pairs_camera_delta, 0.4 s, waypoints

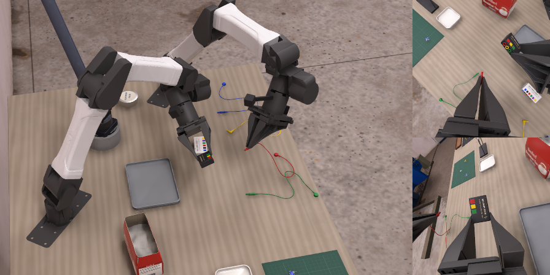R -7 42 1741, 42 90 -13, -91 42 2, 34. L 110 15 1725, -32 92 21, -69 -38 61, 5. Camera 1311, 0 -75 -66

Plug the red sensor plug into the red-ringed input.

R: position x=+6 y=-12 z=-8 rotation rx=-16.2 ry=-23.3 rz=-2.5 grip=-9 | L: position x=-22 y=-3 z=+3 rotation rx=-1.1 ry=+1.6 rz=+1.1 grip=-5
